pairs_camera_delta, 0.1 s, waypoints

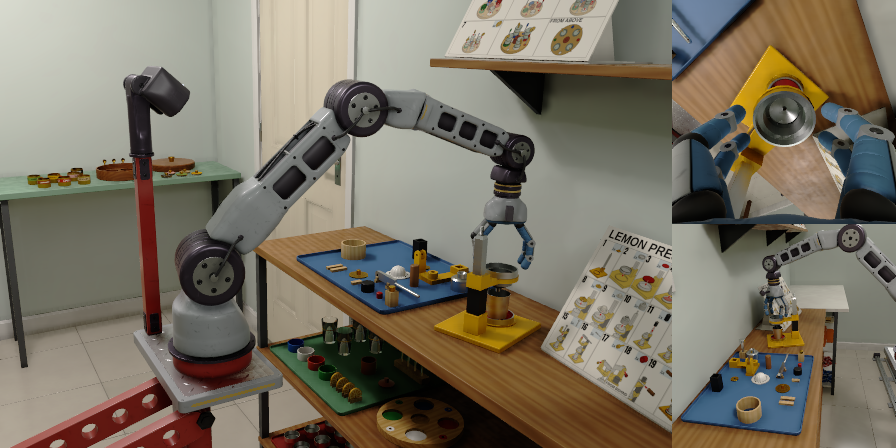R 377 82 1499, -3 97 24, 100 4 -5, 83, tips 19 -50 146, 18 49 147, -18 49 147, -18 -50 147. Base. Camera 1449, 1 -96 -26

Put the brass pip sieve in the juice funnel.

position x=-50 y=-17 z=+48 rotation rx=-6.9 ry=-2.2 rz=-2.2 grip=-22 thumb thumb_x=+0 thumb_y=+12 thumb_z=+0 index index_x=+0 index_y=-12 index_z=+0 middle middle_x=+0 middle_y=-12 middle_z=+0 ring ring_x=+0 ring_y=+11 ring_z=+0 | base forward=+0 left=+0 turn_left=+0.0
